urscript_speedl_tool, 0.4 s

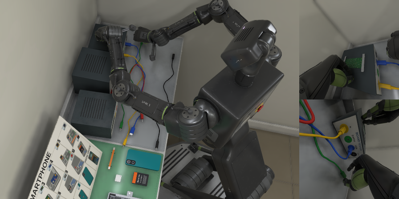R 70 1317 1217, 11 80 59, -97 -3 23, 13, tips 15 27 125, 15 67 126, 6 43 74, -10 41 66, -22 39 59. L -103 1248 1119, -1 100 6, 45 6 -89, 0, tips 15 -37 125, 16 -56 125, 7 -44 74, -10 -40 66, -21 -39 60. Base. Camera 1345, 7 84 54, 100 -8 0

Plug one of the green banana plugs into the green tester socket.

speedl(in_tool([0.017, 0.000, 0.020, 0.00, 0.00, 0.00]), a=5) # right
rq_move(220) # right
set_thumb([0.000, 0.000, 0.000]) # right
set_index([0.000, 0.000, 0.000]) # right
set_middle([0.000, 0.000, 0.000]) # right
set_ring([0.000, 0.000, 0.000]) # right
set_little([0.000, 0.000, 0.000]) # right
speedl(in_tool([0.000, 0.000, 0.000, 0.00, 0.00, 0.00]), a=5) # left
rq_move(255) # left
set_thumb([-0.001, 0.002, -0.001]) # left
set_index([0.000, 0.000, 0.000]) # left
set_middle([0.000, 0.000, 0.000]) # left
set_ring([0.000, 0.000, 0.000]) # left
set_little([0.000, 0.000, 0.000]) # left
set_base([0.000, 0.000, 0.000])
